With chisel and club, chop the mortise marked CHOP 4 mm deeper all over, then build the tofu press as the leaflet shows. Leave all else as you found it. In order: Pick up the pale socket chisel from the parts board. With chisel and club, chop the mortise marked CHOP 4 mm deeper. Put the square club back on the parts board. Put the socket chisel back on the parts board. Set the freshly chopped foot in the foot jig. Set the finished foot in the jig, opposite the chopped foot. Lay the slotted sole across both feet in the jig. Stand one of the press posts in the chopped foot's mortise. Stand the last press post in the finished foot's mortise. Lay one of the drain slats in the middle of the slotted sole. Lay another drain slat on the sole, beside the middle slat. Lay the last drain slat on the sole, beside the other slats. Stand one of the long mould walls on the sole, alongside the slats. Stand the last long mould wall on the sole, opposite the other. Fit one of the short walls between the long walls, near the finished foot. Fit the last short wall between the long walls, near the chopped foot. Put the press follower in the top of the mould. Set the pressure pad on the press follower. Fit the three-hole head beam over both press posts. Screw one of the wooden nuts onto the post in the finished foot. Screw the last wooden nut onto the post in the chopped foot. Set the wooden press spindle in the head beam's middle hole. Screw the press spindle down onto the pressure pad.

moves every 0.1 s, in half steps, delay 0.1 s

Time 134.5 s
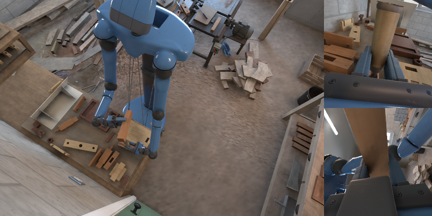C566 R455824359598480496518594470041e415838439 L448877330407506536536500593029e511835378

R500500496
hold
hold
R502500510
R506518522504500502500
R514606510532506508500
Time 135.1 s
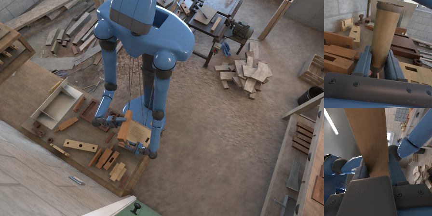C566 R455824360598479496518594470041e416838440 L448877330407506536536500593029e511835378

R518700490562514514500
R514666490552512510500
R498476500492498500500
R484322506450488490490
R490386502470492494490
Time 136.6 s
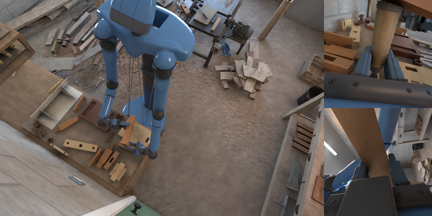C566 R458851361598489486511599495042e417840445 L447877330407506536536500593029e511835378

R492422502478494496490 L500512500
R512622490540508508490
R516684488558512510490
R500518498506502500500
R484340506454490492490
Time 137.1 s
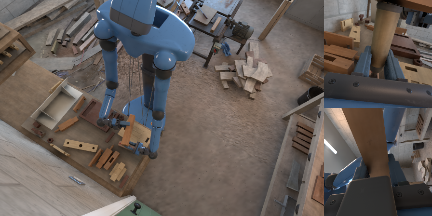C566 R458854361598489485510599498045e417840445 L448877330407506536536500593029e511835378

R488356506460490492490
R504544496516502504490
R516692486562512512490
R508596494532506504500
R490396504468494494490 L498512500500500498500
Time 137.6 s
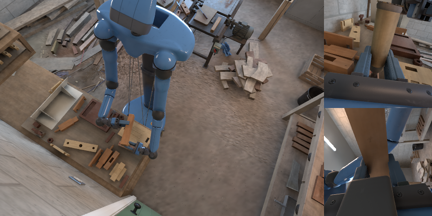C566 R458852361598490485510599499042e417840445 L448877330407506536536500593029e511835378

R482316508444488490490
R496464500488496498490 L500512500
R514652486548510510490
R514664488552512510490
R498476500492498498500
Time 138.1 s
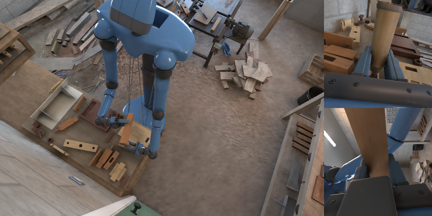C566 R458852361598490485510599498042e417840445 L448877330407506536536500593029e511835378

R484322508448488490490
R484322508448486488490
R492418506476492494490
R496482498496498498490
hold
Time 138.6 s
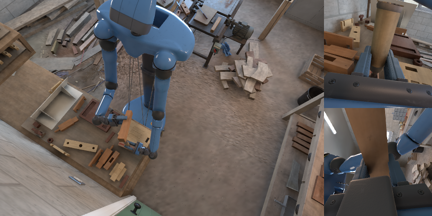C566 R456824363598481497517594470041e416839442 L448877330407506536536500593029e511835378

R498500498498500498500
R500500498
hold
hold
hold
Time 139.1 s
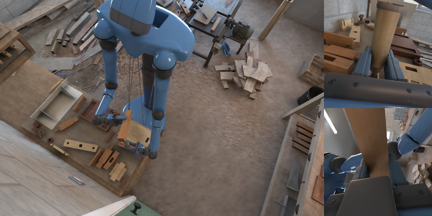C566 R456824362598481497518594470041e416839442 L448877330407506536536500593029e511835378

R500498500
R502498514498502500500
R506518524502504500500
R514606510532508506500
R520702490564514512500
R516668490552512508500
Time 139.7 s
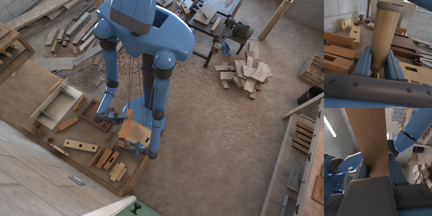C566 R458840365598485489513598486041e418842449 L447877330407506536536501593029e511835378

R498476500490498500500
R482322506448488492490
R488386504470492494490
R508586494530504504490
R518694486562512510490
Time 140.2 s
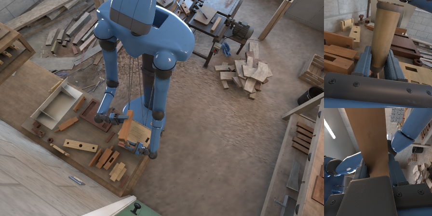C566 R458836366598484490514597480040e418842449 L448877330407506536536500593029e511835378

R506556496518504502500
R486366506458492494490
R482332508450488492490
R500500498502498500490
R516674484556510508490 L500512500
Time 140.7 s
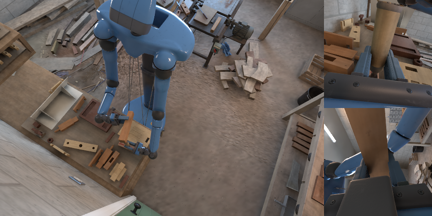C566 R457832366598483492514596477040e418841449 L447877330407506536536500593029e511834378

R512632492542508506500
R494434504478496498500
R482312508444488492490
R492422502476496496490
R512622490538508506490
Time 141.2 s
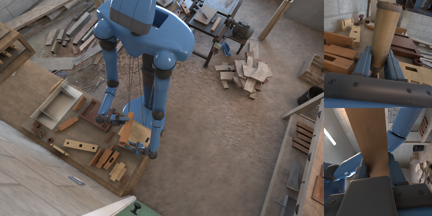C566 R457830366598483493515596475040e418841448 L447877330407506536536501593029e511834378

R516684488558512508490
R500518498506500500500
R484344508456490494490
R486360506462490494490
R506546496516502502490
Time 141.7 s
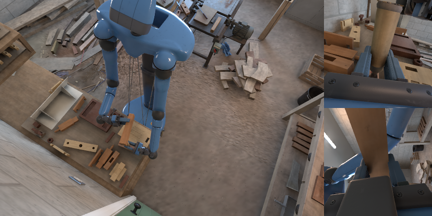C566 R458837366598484489513597482040e418842449 L447877330407506536536500593029e511835378

R518692484562512510490
R508598494532506504500
R490396504466494494490
R482316510444488490490
R498462504488496500490
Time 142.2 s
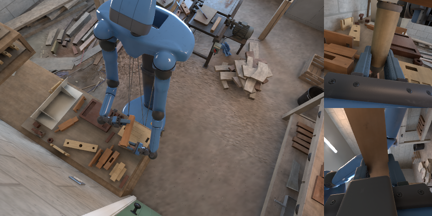C566 R458843365598485487513598489040e418842450 L447878330407506536536499593029e511835378

R516650492548510510490
R516660492552510508490
R496476502492498498500
R482322508448488492490 L500504500
R484322512446488490490
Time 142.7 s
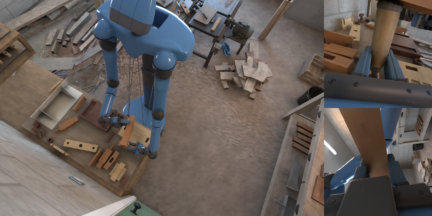C566 R458842365598486488513598486040e418841449 L447878330407507536536500593029e511835378

R494418510474494494490
R498482502494498498490
hold
hold
hold
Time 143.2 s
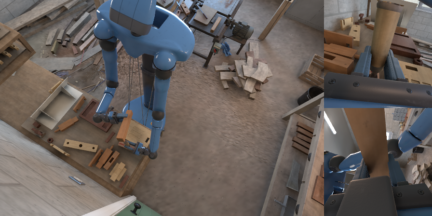C566 R457824366598481495517594470040e417841447 L447878330407507536536500593029e511835378

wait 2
R500500500498500498500
hold
L500498500
R500498498 L500488500
L504484498
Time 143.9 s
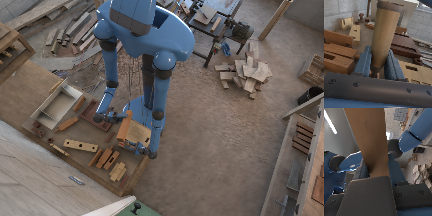C566 R456825366598480495517594470040e417841447 L447878330407507536536500593029e511835378

L514490496500500504500
L514502496
L506514498
L502516500
hold
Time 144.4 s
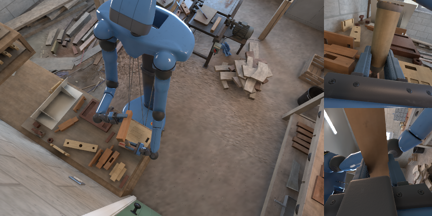C566 R456825366598480495517594470040e417841447 L449878330407505536536500593029e512834377

hold
L500494502
L498484502500500496500
L490488504496502486500
R500496504496500500500 L482500510490502476500
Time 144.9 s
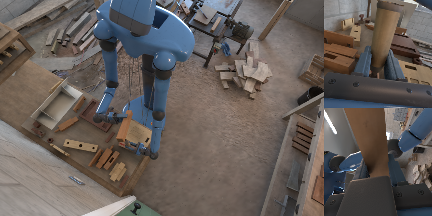C566 R456825366598480495517594470040e417841447 L449877329407506536536500593029e512835379

R500498504 L478506512488500472500
L478508512488498472500
L488514506492500482500
L498518502
L502514500
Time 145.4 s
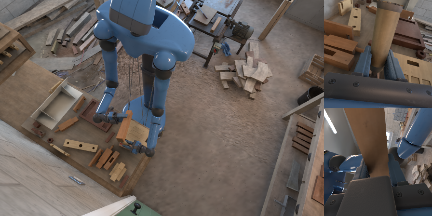C566 R456825366598480495517594469040e417841447 L444879332411531535537500593029e511839387

hold
hold
hold
R478504514
R454510532
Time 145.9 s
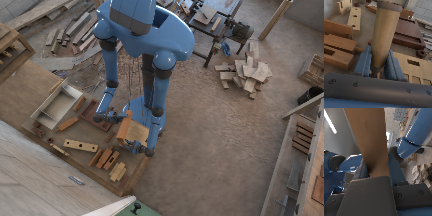C566 R456825367598480495517594469040e417841447 L444879332411530535537500593029e510838386

R444512540498498498500
R454528534504498500500
R500612504534504506500
R548702474566510514500
R546650478548508512500
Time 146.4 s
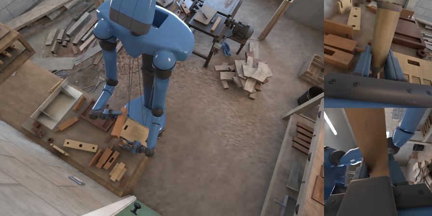C566 R448843373598484490514598486040e417843453 L444879332411530535537500593029e510838386

R492456504484498500500
R450324522446490490490
R478426508478496496490
R536622480542506510490
R552668476556508512490
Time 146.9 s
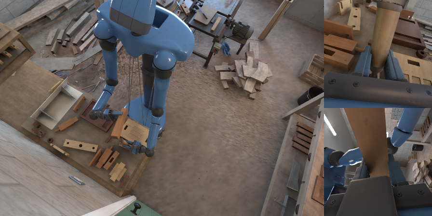C566 R446836374598483493515596477040e416842453 L444879332411530535537500593029e510838386

R502496500500498498500
R452332520448490488490
R470390512468494494490
R524586486530504508490 L504512498
R554682472562508512490
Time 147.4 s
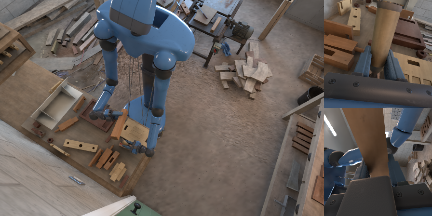C566 R447839374598484492514597480040e417843453 L444879332411530535537500593029e510838386

R514536494512502502500
R460352518454492492490
R460362518460492492460
R512544492518502504500
R552682470560508514500
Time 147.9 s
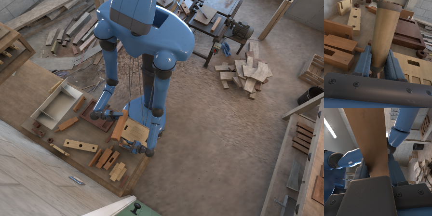C566 R447837374598483492515597479039e416843454 L444879332411529535537500593029e510838386

R524576488524502506500
R468380512462494494500
R456338520452492490500
R502502498502500502500
R550672472556508512500
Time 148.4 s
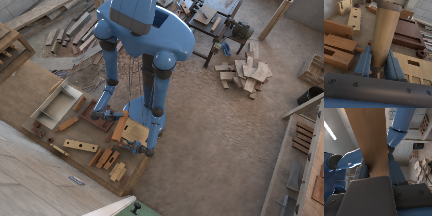C566 R446835374598483493515596478039e416843453 L444879332411529535537500593029e510838386

R534614482538504506500
R478414508472496494500
R450324522446492490500
R490464506490498500500
R544652476552506512500
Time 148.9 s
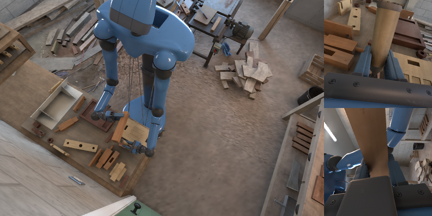C566 R446833374598482493515596475039e416843454 L444879332411529535537500593029e510838386

R544646478548506510500
R492456504484498496500
R452326522448490488500
R480426508480494496500
R534622480542506510500
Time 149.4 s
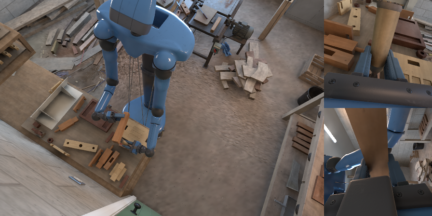C566 R447836374598482493516596478040e416843453 L444879332411529535537500593029e510838386

R550670474558508512500
R502498500500500500500
R454332522448492490500
R468390516468494496500
R524584490530502508500
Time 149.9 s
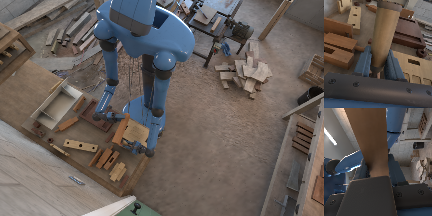C566 R447838373598483492515597481040e416843454 L444880332411530536537499593029e510838386

R552682476560508512500
R514538494512502502500
R460352518454494492500
R460362520458492492500
R512544496514502504500
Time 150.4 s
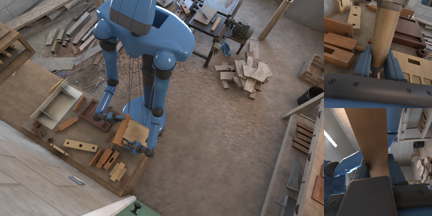C566 R447836374598483492515597479039e416842453 L444880332411530535537500593029e510838386

R552684474560510514500
R526578490524502506500
R470380514460494494500
R446308526438490488500
R464378522458492492500
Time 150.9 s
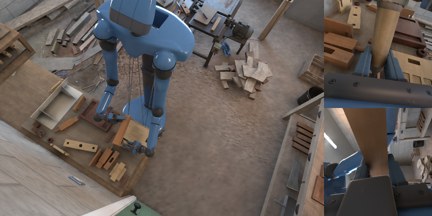C566 R449843373598485490514598486039e416843454 L444880332411530535537500593029e510838386

R488462508
R500494500
hold
L502500498500500504500
R502500500496500500500 L504494498502500510500
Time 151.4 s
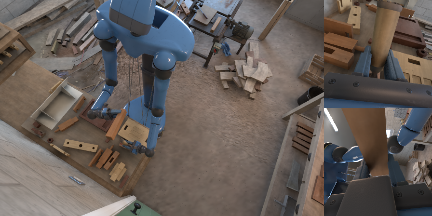C566 R444828376598480497518594470039e415842452 L444880332411530535537500593029e510838386

L506490498506500516500
L510488496510500524500
L508488498512500528500
L498488502512500528500
R500496502 L490492506510500524500
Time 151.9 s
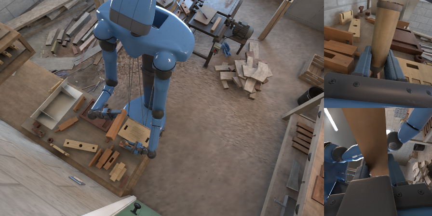C566 R444828375598480497518594470039e415842452 L446878331408512537537500593029e511836381

L492500506
L496504502
hold
L500502502
hold
